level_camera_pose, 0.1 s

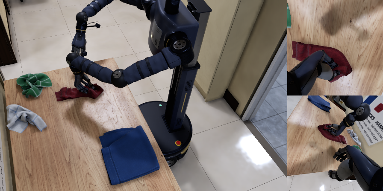R -311 1154 1373, 0 100 0, -13 0 -99, 44, tips 15 17 124, 21 76 126, 4 76 125, -12 77 122, -27 79 109. L -230 1211 1134, 73 62 -29, 58 -79 -22, 3, tips 14 -33 125, 20 -51 126, 4 -52 124, -12 -51 122, -28 -54 110. Base. Camera 2046, 5 74 67, 100 -6 0
R422788593500600500487500401044t500500500i500500500m500500500r500500500l500500500 L442803534573562471558421478003t500500500i500500500m500500500r500500500l500500500 B500500500

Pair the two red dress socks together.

Rr500499500 L442802534573562471558421478022t501507499i500483499m500487500r500488500l501488500
